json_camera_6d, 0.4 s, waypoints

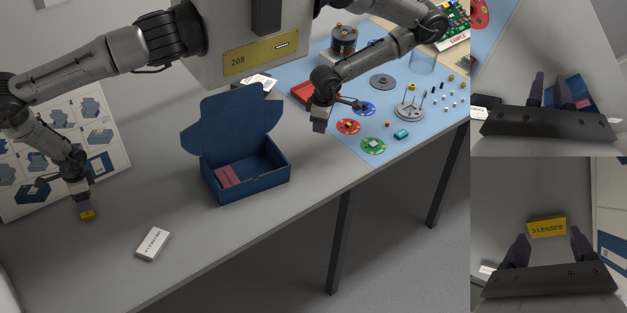R -453 124 1697, 2 71 71, -40 -64 65, 70. L 263 -95 1771, 2 71 71, -34 67 -66, 20. Base. Camera 2151, -2 -71 -70
{"right": {"position": [-0.453, 0.124, 1.697], "rotation": [-0.916, 0.296, -0.271, -0.401, -0.641, 0.654], "gripper": 0.070}, "left": {"position": [0.263, -0.095, 1.771], "rotation": [0.941, 0.229, -0.250, -0.339, 0.668, -0.663], "gripper": 0.020}, "base": [0.000, 0.000, 0.000]}

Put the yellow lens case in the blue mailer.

{"right": {"position": [-0.450, 0.154, 1.725], "rotation": [-0.919, 0.290, -0.266, -0.393, -0.644, 0.657], "gripper": 0.090}, "left": {"position": [0.263, -0.095, 1.771], "rotation": [0.941, 0.229, -0.250, -0.339, 0.667, -0.663], "gripper": 0.020}, "base": [0.000, 0.000, 0.000]}
